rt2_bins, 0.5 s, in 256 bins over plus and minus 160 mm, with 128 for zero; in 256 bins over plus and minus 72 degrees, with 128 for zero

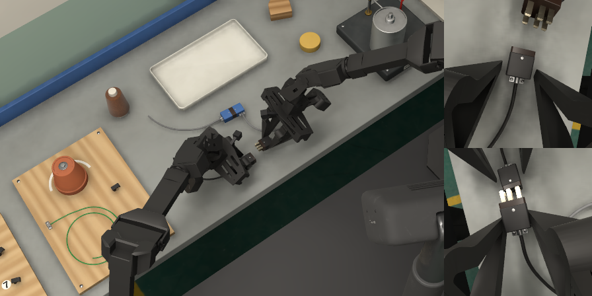R 348 -96 42, 4 51 -86, 100 -5 2, 24. L 352 -20 18, -1 -49 -87, -100 2 0, 36. Camera -403 363 1540, 46 -21 -86, -55 -83 -10

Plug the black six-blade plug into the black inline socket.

0 128 128 128 128 128 128 181 130 131 125 118 127 132 117
